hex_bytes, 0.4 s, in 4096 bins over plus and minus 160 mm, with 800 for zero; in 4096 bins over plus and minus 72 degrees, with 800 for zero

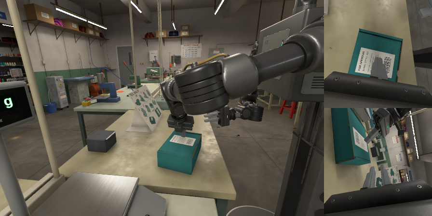R 235 302 804, -99 10 -12, -10 -99 4, 16. L 95 345 702, 20 87 46, 92 0 -40, 0. Base. Camera 454, -1 28 96, 100 3 0

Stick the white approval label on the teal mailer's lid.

7A581B7CF800800800DA779B8058B4800800800FDD800800800
